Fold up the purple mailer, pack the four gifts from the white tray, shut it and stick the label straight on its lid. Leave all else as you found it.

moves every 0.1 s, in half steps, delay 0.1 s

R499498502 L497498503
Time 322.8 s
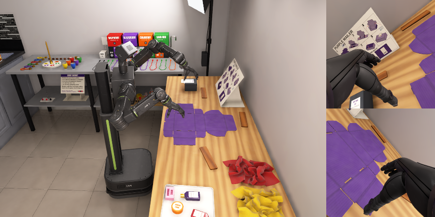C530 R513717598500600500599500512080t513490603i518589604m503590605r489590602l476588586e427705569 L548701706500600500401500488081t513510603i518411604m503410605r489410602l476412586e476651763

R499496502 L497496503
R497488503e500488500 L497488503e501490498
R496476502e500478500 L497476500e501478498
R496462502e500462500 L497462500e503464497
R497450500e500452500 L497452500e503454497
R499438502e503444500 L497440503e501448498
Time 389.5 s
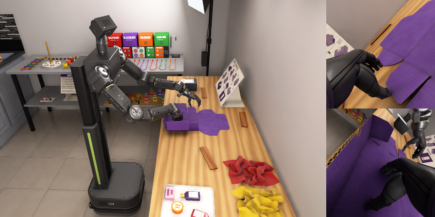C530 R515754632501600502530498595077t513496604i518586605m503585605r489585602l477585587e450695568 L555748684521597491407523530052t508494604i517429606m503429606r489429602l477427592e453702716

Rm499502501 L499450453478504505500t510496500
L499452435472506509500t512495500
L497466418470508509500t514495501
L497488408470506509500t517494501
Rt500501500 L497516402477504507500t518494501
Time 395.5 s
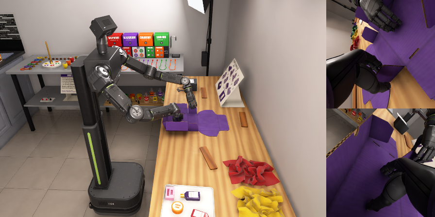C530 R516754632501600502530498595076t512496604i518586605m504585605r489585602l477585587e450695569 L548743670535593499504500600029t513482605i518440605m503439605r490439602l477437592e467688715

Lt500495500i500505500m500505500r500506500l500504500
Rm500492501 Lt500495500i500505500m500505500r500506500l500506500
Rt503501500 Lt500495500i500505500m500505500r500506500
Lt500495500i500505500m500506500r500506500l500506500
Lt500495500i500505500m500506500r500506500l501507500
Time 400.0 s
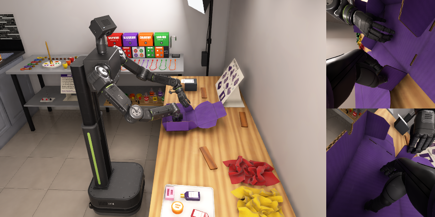C530 R515754632501600502529498596078t514495603i518586605m502586605r489585602l477585587e450695569 L537740669557582496507500600000t512467605i517456605m503456605r489457603l476459592e452697729

Rt498503500
Lt504479491
Rt498503501m497502502
hold
Lt503479491
Rt498503500
Rm498503501 L493498499500498500500
L476500504500490500500m500503499
R498528496 L458504507500486500500i500505498
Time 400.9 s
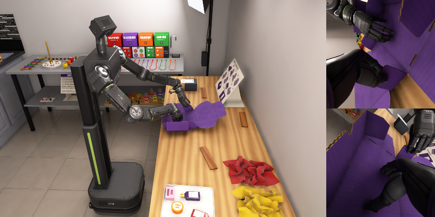C530 R515754632501600502529498596078t514495603i518586605m503586605r489585602l477585587e450695569 L537740669557582496507500600000t513467605i517456605m503456605r489457603l476459592e452697729

L445508507498486499500t504480492
R497530497t497502500 L441516506498490496500r501507496
L446522503498494493500
Rt497502500 L455524502499498494500
Rm498501502 L472520500r502506497
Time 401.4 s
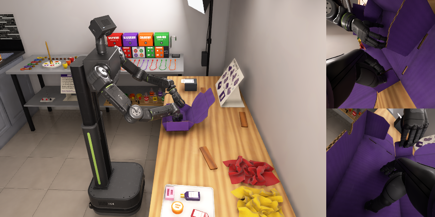C530 R515754632501600502530498595078t514495603i518586605m503586605r489585602l477585587e450695569 L527742670561580500499500600000t511467605i518456605m503456606r489457602l476459592e444701735

Rt497502500 L486514501500500500500t506480491
Rm499501502
Lr501505497
Lt506481492
hold
Lm501504498r500504498
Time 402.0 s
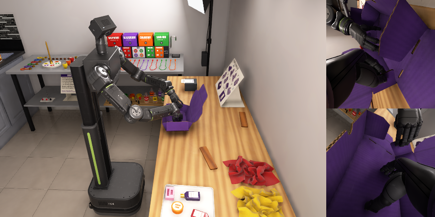C530 R515754632501600502530498595078t514495603i518586605m503586605r489585602l477585587e450695569 L524743670562578500500500600000t511467604i518456605m503456606r490456602l476459592e440702737

Rm499501502 Lt506481492
Rt496503500
hold
hold
hold
Rm500501502
Lt507481492
hold
Rm500500502
hold
hold
hold
Rt495503500
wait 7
Rm500499502
Lt508481492r501504498
Rt494503500
hold
hold
hold
L490514500t507474487i499510496m500507496
L479524501500498500500t507473485i499511495m500508495
